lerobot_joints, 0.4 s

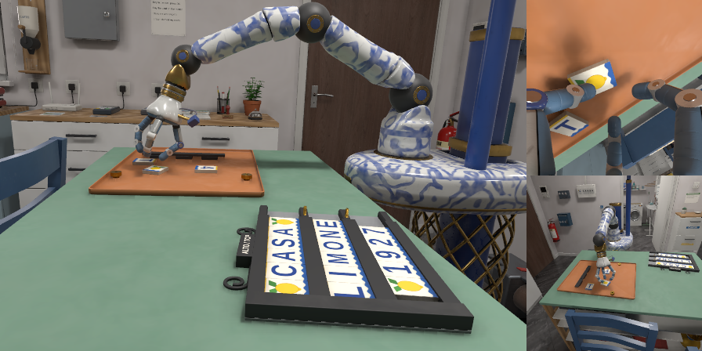R joints -6 55 -11 61 25 46 -38, 751 49 53, 35 16 -92, 83 40 38, 48, tips 0 -32 140, 28 16 140, -27 16 140. Torso joints 544. Base. Camera 593 1081 259, -12 -96 -24, -99 12 4
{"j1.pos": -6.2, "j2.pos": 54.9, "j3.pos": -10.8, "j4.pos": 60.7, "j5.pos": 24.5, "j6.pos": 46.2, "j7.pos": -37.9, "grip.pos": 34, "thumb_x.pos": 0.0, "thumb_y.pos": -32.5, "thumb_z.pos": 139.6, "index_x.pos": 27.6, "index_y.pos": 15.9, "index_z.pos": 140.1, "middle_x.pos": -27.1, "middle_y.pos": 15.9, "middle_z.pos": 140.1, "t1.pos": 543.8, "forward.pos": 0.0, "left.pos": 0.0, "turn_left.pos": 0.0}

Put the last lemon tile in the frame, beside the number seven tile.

{"j1.pos": -0.1, "j2.pos": 66.3, "j3.pos": -8.9, "j4.pos": 39.8, "j5.pos": 31.6, "j6.pos": 67.9, "j7.pos": -18.9, "grip.pos": 35, "thumb_x.pos": 0.0, "thumb_y.pos": -36.0, "thumb_z.pos": 139.8, "index_x.pos": 29.0, "index_y.pos": 17.1, "index_z.pos": 138.2, "middle_x.pos": -29.1, "middle_y.pos": 17.2, "middle_z.pos": 138.2, "t1.pos": 543.9, "forward.pos": 0.0, "left.pos": 0.0, "turn_left.pos": 0.0}
